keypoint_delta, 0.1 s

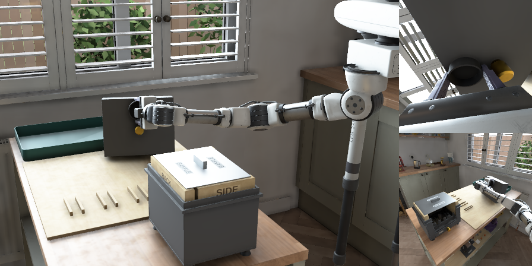R -214 518 1709, -46 19 87, 4 98 -20, 72. Base. Camera 711, 0 33 94, 100 -1 0

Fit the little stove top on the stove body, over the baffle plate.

R497486518500530499502507490 B500500500
